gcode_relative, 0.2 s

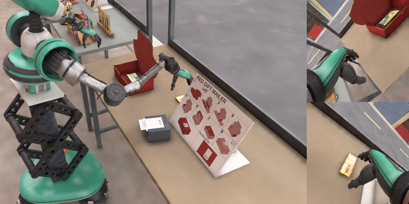R 635 -413 109, -1 0 -100, 97 -22 -1, 96, tips 15 -9 124, 21 102 125, 4 103 126, -12 103 122, -27 99 105. L 444 260 138, 1 0 -100, -89 45 -1, 73, tips 15 -3 124, 21 -91 126, 4 -91 125, -13 -91 121, -28 -92 108. Base. Camera -358 -1480 1111, 48 63 -61, 80 -60 0

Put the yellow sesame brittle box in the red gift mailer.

T1 G91 G1 X31.6 Y-4.0 Z-5.6
T2 G91 G1 X0.0 Y0.0 Z0.0 A0.0 B0.0 C0.0 S73.1
